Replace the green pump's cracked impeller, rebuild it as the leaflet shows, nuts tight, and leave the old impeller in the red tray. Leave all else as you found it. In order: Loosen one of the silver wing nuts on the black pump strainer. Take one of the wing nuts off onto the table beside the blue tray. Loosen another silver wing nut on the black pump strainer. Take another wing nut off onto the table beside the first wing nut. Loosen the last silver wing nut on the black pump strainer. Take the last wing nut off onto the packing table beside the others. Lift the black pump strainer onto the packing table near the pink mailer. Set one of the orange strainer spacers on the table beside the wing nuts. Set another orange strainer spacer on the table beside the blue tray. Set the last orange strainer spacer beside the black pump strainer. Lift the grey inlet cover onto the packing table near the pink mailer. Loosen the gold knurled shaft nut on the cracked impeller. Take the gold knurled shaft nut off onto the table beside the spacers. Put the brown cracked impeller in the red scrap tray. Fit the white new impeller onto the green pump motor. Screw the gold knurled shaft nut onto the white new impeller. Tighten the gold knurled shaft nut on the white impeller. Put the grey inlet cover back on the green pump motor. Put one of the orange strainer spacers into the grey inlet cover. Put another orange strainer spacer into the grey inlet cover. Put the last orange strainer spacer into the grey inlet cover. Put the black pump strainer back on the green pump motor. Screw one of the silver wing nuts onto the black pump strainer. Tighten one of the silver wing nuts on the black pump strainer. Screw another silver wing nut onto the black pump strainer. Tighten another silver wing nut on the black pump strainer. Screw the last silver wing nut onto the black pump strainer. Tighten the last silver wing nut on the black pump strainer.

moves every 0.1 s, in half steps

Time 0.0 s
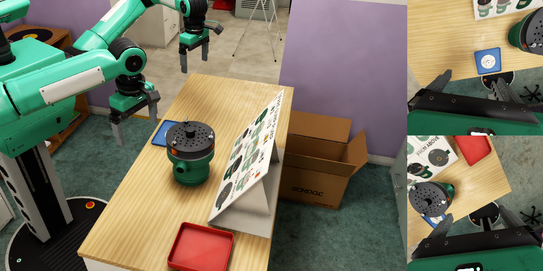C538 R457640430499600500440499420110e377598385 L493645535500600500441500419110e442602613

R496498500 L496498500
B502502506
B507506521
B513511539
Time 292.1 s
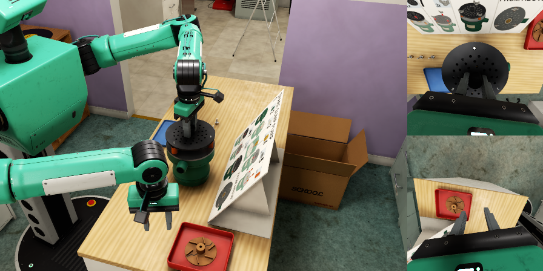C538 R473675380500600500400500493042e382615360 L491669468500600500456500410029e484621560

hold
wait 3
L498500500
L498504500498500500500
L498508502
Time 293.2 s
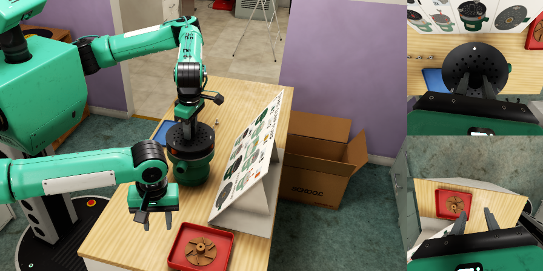C538 R473675380500600500400500493042e382615360 L491671468500600500456500410029e485622560

L498502500500500498521
hold
hold
hold
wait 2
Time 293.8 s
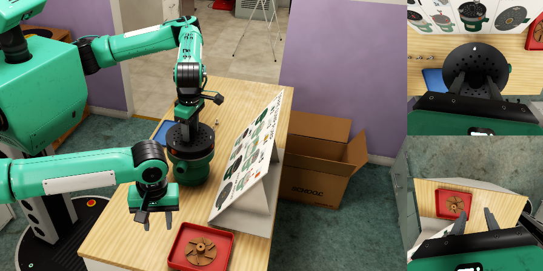C538 R473675380500600500400500493042e382615360 L491671468500600500456500410050e485622560

L496478500
L496454502
L500436508e492470502
L504438522500502500500
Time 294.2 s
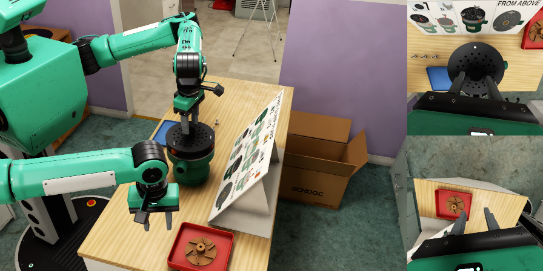C538 R473675380500600500400500493042e382615360 L491662469501600500456500410050e484619560

L512460546500508500500
L520486572500516500490
L531504600500526500500
L537512620500536500500e485526600
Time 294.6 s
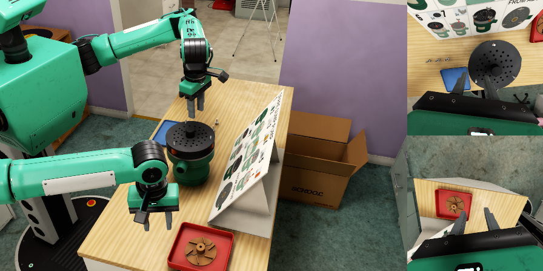C538 R473675380500600500400500493042e382615360 L497660485501600499444500417040e482619573

L539522630500544500500e477532610
L537534626500548500500e473536602
L535554618502552500500
L535570610502556500500
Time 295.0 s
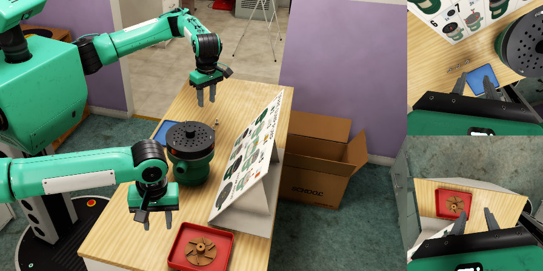C538 R473675380500600500400500493042e382615360 L505669510501600499418500442040e477627596

L531586600502556500500
L528594594502554500500
L526598590502550500500
L524598588500544500500e464534554
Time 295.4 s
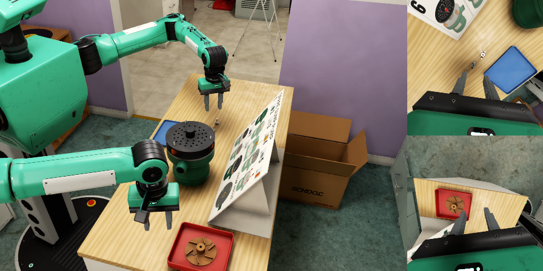C538 R473675380500600500400500493042e382615360 L512689530500600499403500477040e469638611

L520590578500536500500
L518580564500528498500
L512560540500516498500
L504542520
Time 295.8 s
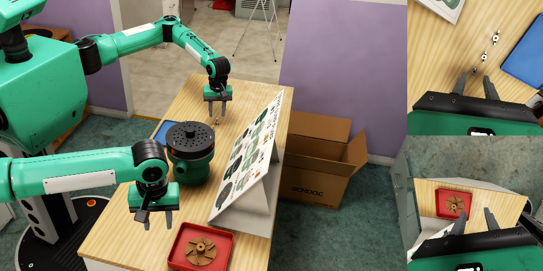C538 R473675381500600500400500493042e382615360 L516705542500600499400500493040e464643619

L500520506502502500500
hold
hold
hold
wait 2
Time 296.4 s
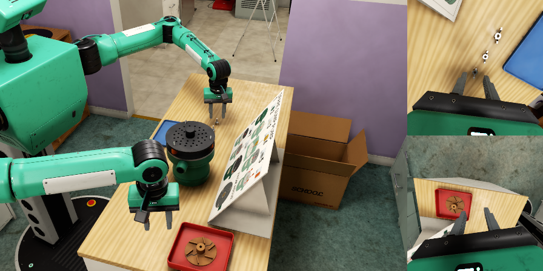C538 R473675380500600500400500493042e382615360 L516706542500600500400500494040e464644619

L496496498
L496496496
hold
hold
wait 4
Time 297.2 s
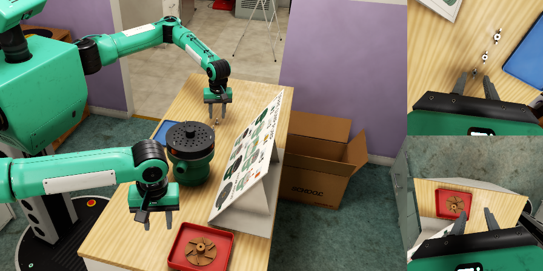C538 R473675380500600500400500493042e382615360 L516706542500600500400500494040e464644619

L498510502500502500500
L498524502500504500500
L498534502
L500534500498504500500
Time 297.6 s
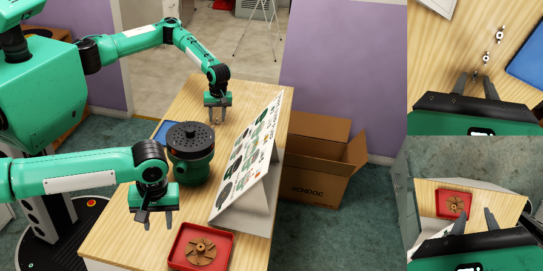C538 R473675380500600500400500493042e382615360 L516712542500600500400500496040e464645618

L498526500
L498518500
hold
L498500500
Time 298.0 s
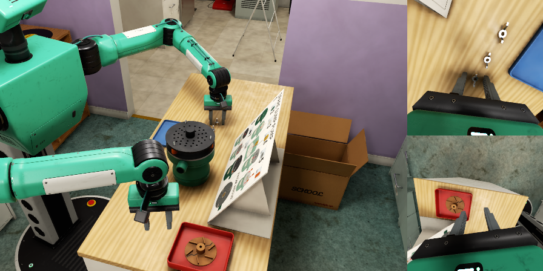C538 R473675380500600500400500493042e382615360 L516715542500600499400500497040e464646618

hold
L498498500500500500460
hold
hold
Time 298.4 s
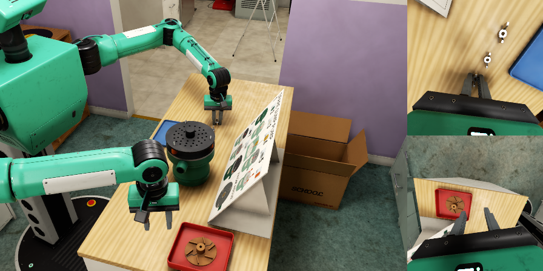C538 R473675380500600500400500493042e382615360 L516715542500600499400500497014e464646618

hold
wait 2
L496480498
L496460494500498498500
Re506504502 L496434482502486498500e510478488
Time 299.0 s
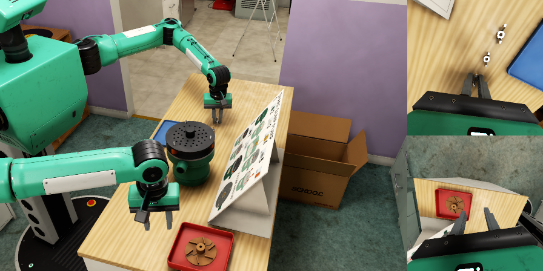C538 R473675380500600500400500493042e382615360 L516712542500600499400500496014e464646619

L496418466502470500500e520474476
L494404442500440500500e530470462
L490400424500414500500e540468446
L490400418500398500500e542462438
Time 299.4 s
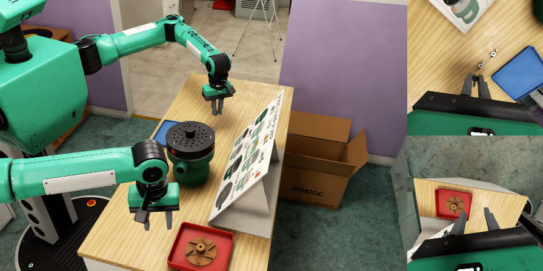C538 R473675380500600500400500493042e382615360 L515693531501600499409500458014e469639612

L490408420500392500500e540464436
L490414426498390500500e534464438
L492416428498390500500e530458438
L492424430500390500500
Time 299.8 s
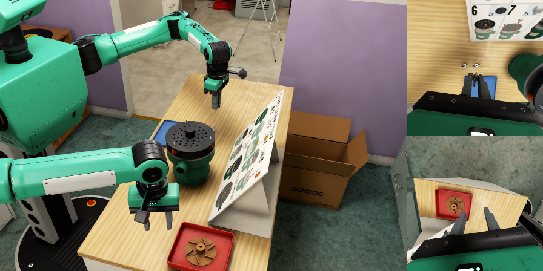C538 R473675380500600500400500493042e382615360 L513675516500600499465499406014e475631600

L490430426500388500500
L490440418500388500500e526462424
L490448412500388498500e522458420
L487458402500390498500e520460412
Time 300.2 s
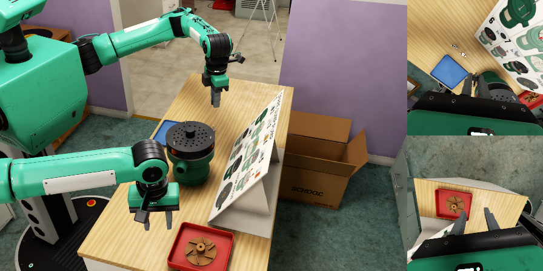C538 R473675380500600500400500493042e382615360 L511663499500600500543500410014e480622585

L485468394498392498500e517464402
L487474384498394498500e515468392
L487482382498402498500e509472388
L487488398498424500500
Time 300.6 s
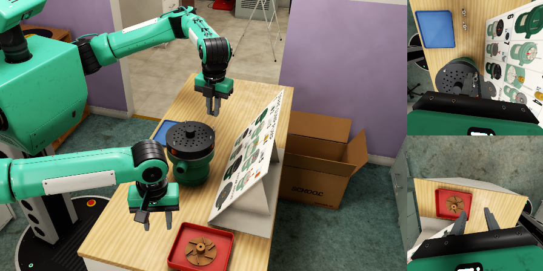C538 R473675380500600500400500493042e382615360 L509657475500600500593500464014e483615564

L490496424498450500500
L494506456498472498500
L496518480500488498500
L498516496
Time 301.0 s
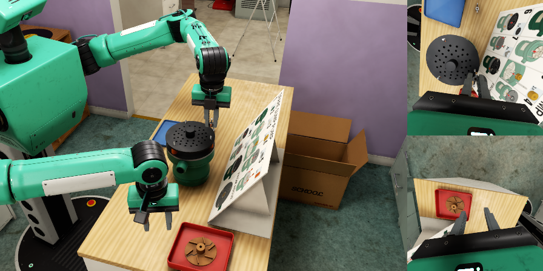C538 R473675380500600500400500493042e382615360 L508659464500600500599500488014e483614553

L498506500
hold
hold
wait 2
L498500504
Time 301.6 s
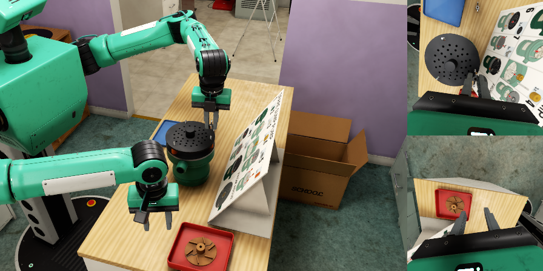C538 R473675380500600500400500493042e382615360 L508660464500600500599500487014e483615553

hold
hold
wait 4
L498512500
L498528498
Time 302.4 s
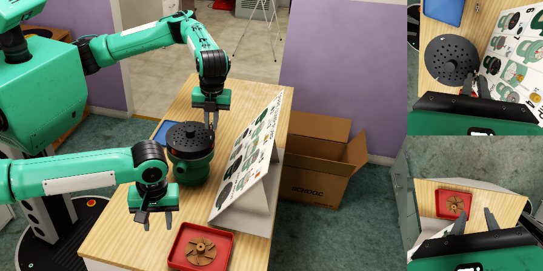C538 R473675380500600500400500493042e382615360 L508661464500600500599500487014e483615553

L498536498
L498532500
L498526502
L498518502
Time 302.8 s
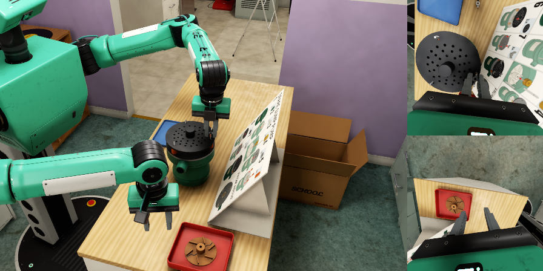C538 R473675380500600500400500493042e382615360 L508668463500600500599500487014e484619553

L498508502
hold
hold
L498502502
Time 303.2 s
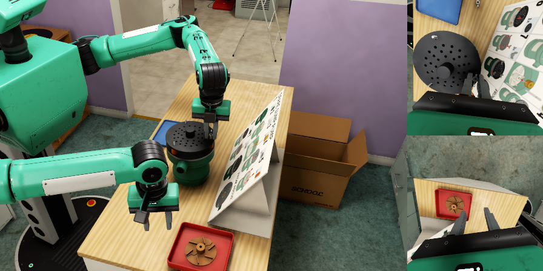C538 R473675380500600500400500493042e382615360 L508669463500600500599500487014e484619553

L498504502500508500500e500498494
L498504502500550500500e502504494
L498500502500596500500
L498500502500618500500
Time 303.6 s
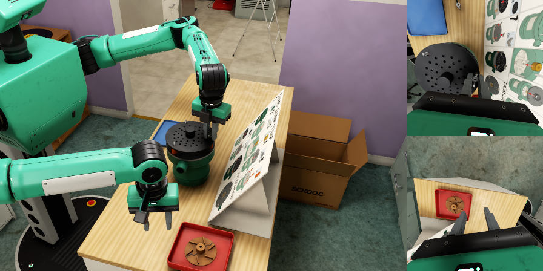C538 R473675380500600500400500493042e382615360 L507670463500600500584500445014e485620554

L498500502500622500500e504516494
L498500502500626500500
L498500502502624500500
L498500502502626500500e504514490
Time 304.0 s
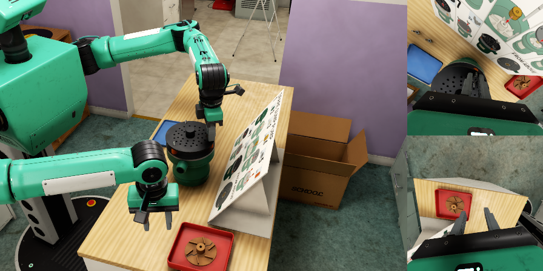C538 R473675380500600500400500493042e382615360 L507670463500600500510499401014e485624554

L498500502502626500500
L498500502500624500500
L498500502502624502500e502514494
L498500502502624500500
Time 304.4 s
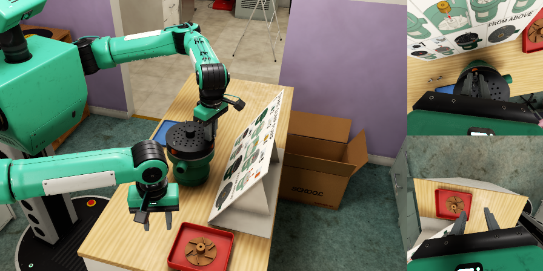C538 R473675380500600500400500493042e382615360 L507670463500600500428500430014e486626554

L498500502502616500500
L498500502500574500500e502508492
L498500502500530500500
hold
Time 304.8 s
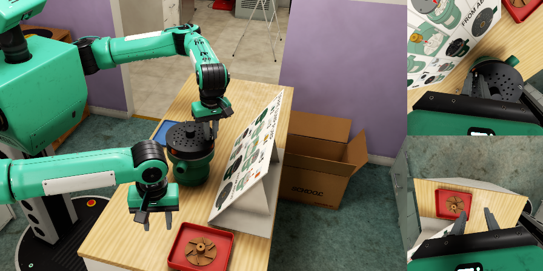C538 R473675380500600500400500493042e382615360 L508670464500600500405500468014e486627553

hold
L498500502500500500530
hold
hold
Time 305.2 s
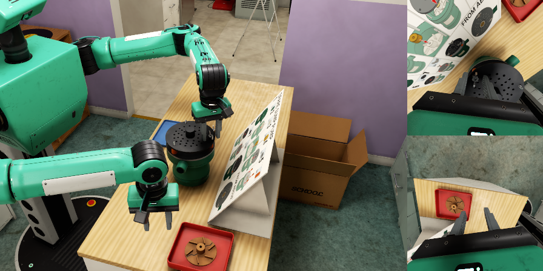C538 R473675380500600500400500493042e382615360 L508670464500600500405500468044e486627553

hold
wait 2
L498486500
L500474504
L504478520
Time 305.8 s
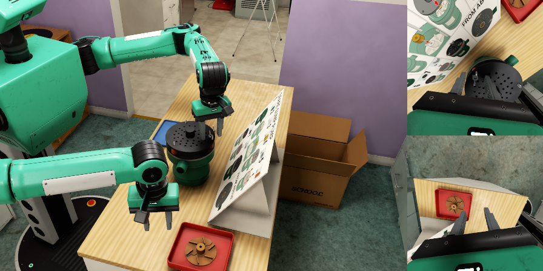C538 R473675380500600500400500493042e382615360 L508668464500600500405500468044e486626553

L510490540
L522498542
L534498532
L538500508e500498490
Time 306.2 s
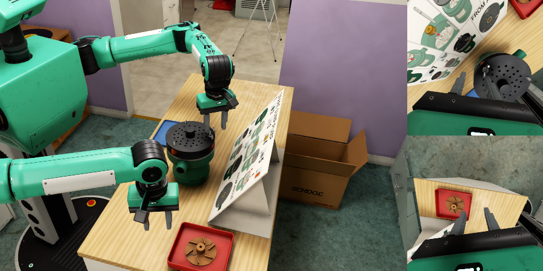C538 R473675380500600500400500493042e382615360 L512667470500600499405500468044e486627559

L538500488
L528498472
L516498466
L500498462
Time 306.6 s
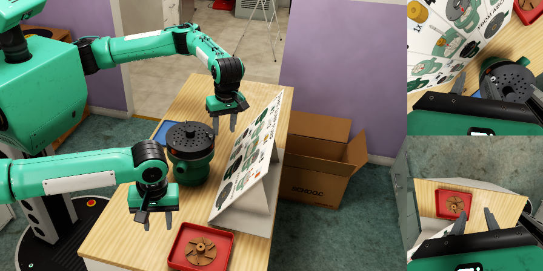C538 R473675380500600500400500493042e382615360 L518667466499600500405499468044e486626552

L484498460
L466498472
L456498490
L458498512
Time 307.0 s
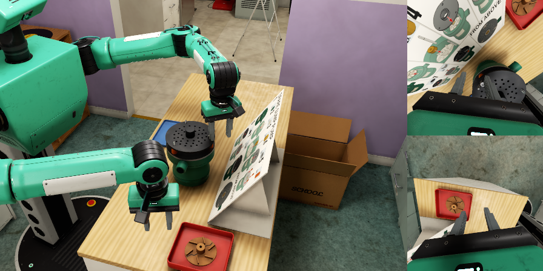C538 R473675380500600500400500493042e382615360 L514667461500600500405500468044e486626549

L470498530
L482498544e500498538
L490500546
L510498540
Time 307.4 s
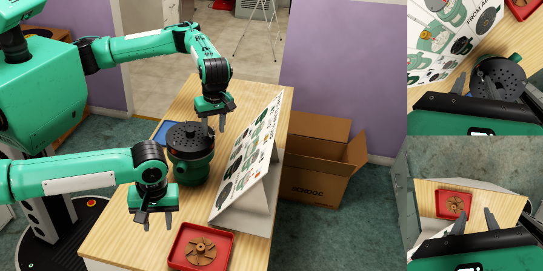C538 R473675380500600500400500494042e382615360 L509667468500600500405500468044e486626557

L530498528
L540500506
L538500488
L528498472
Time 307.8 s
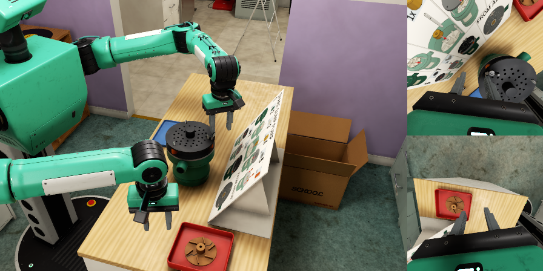C538 R473675380500600500400500493042e382615360 L516667469499600499405499468044e486627556

L514498464
L500498460
L484498460
L466498474e498494480
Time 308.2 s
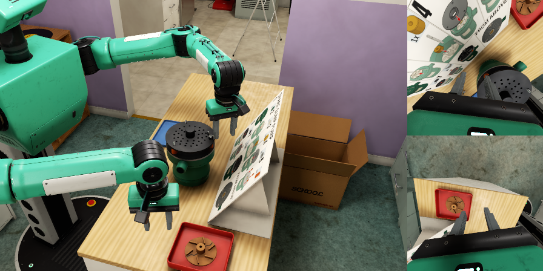C538 R473675380500600500400500493042e382615360 L517667462500600500405500468044e486627548

L456498492
L458498514
L470498530
L482498544
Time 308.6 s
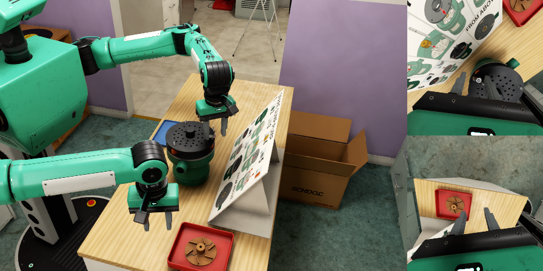C538 R473675380500600500400500494042e382615360 L510667463501600499405500468044e486626552

L492498548
L512498540
L530498528
L538500506
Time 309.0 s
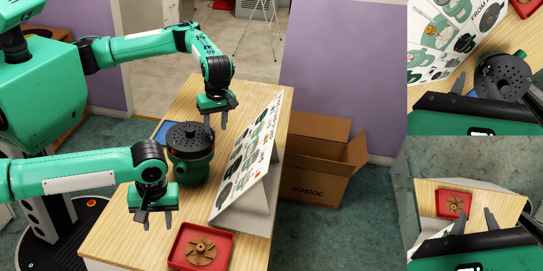C538 R473675380500600500400500493042e382615360 L512667470500600499405500468044e486627559

L538500486
L528500470
L516498464
L498498460e498494458
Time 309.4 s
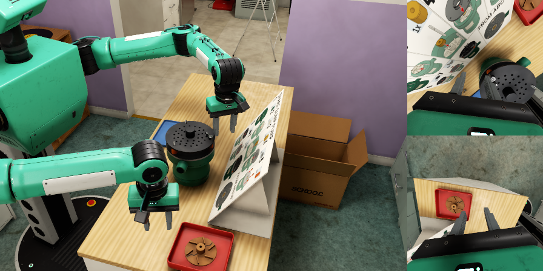C538 R473675380500600500400500493042e382615360 L519667466499600500405499468044e486627552

L482498462
L464498476
L456498494
L460498514
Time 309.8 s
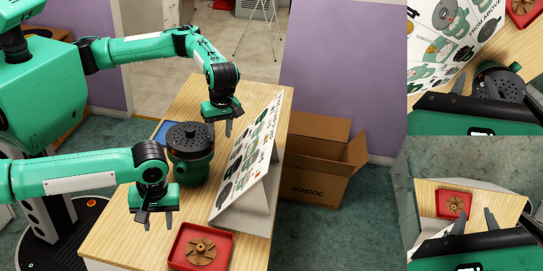C538 R473675380500600500400500493042e382615360 L513668461500600500405500468044e486626549

L472498532
L482498544
L492498548
L512498540
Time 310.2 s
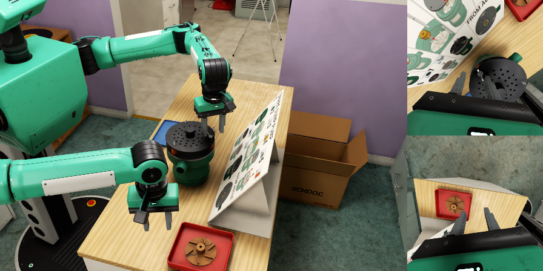C538 R473675380500600500400500494042e382615360 L509667468500600499405500468044e486627557

L532500526e500500506
L540500504e500496484
L536498488
L522486486
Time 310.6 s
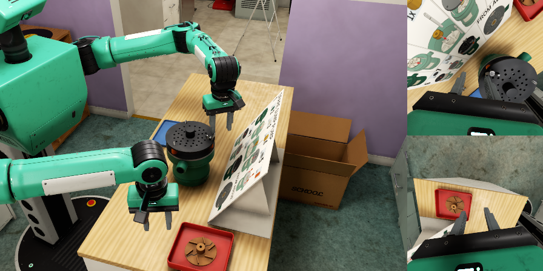C538 R473675380500600500400500493042e382615360 L516668469500600499405499468044e486627556

L506474492
L500474500
L490486498500492498500e498488492
L460498482500452500500e490454490
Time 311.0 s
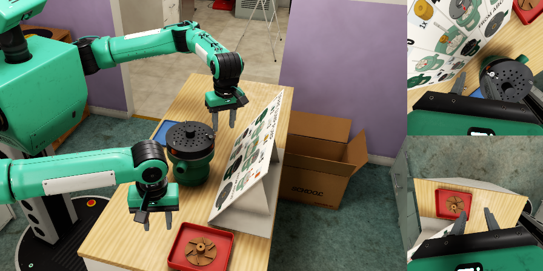C538 R473675380500600500400500493042e382615360 L517664468500600500406500466044e485624555

L432500466500416500500e486442482
L444498472500432500500e490464484
L474498490500470500500e496490490
hold
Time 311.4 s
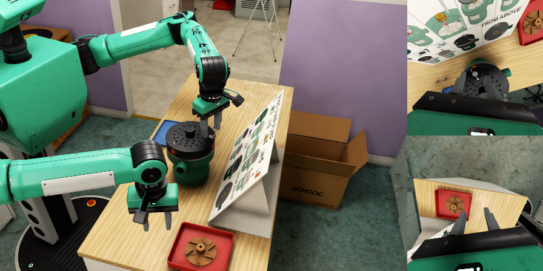C538 R473675380500600500400500494042e382615360 L507664463500600500428500431044e483616553

hold
hold
hold
hold
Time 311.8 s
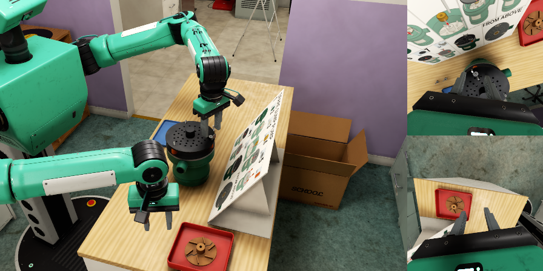C538 R473675380500600500400500493042e382615360 L508664464500600500428500430044e483616553

hold
hold
L498510500500468500500
L496520498498438498500
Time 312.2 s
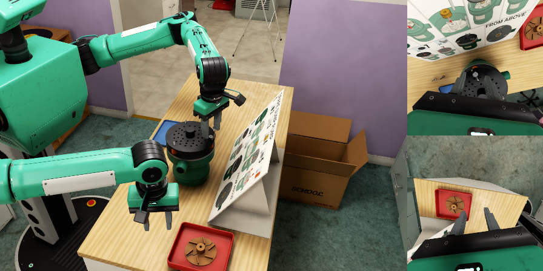C538 R473675380500600500400500493042e382615360 L508666463500600500439500421044e483616553

L496526498498424498500e502502494
L496522500500424500500e500498494
L496516502500424500500e500498494
L498510502500428500460e500500494
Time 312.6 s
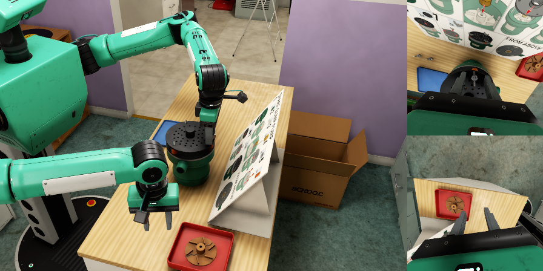C538 R473675380500600500400500493042e382615360 L507670463500600500489500401043e483616553

L500504502498452500460
L498502502500482500467
L498500500
hold
hold
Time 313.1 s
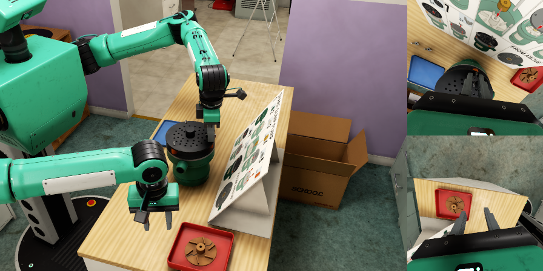C538 R473675380500600500400500493042e382615360 L507671463500600500504500400014e483615553

L498500500500550500500
L498500500500600500500e504514494
L498500498500622500500
L498500498500624500500
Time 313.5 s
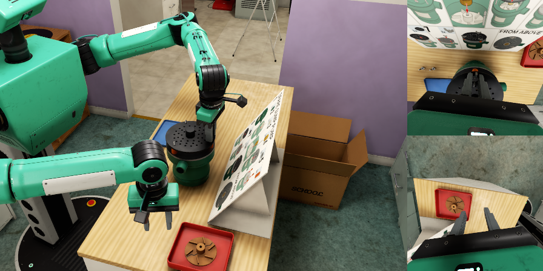C538 R473675380500600500400500493042e382615360 L507671463500600500451500413014e484617553

L498500498500626500500e506520494
L496500498500626500500
L496500498500626500500
L496500498502626500500e504518492
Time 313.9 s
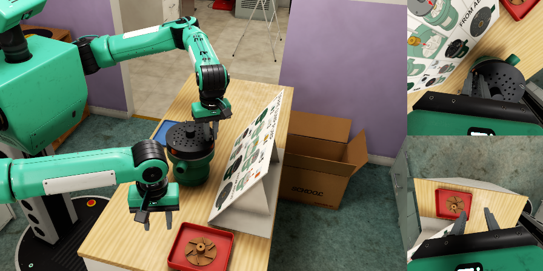C538 R473675380500600500400500493042e382615360 L508671463500600499401500483014e485621554

L496500498502626500500
L496500498500626500500e504514490
L496500498500628500500
L496500500500628500500e502512496
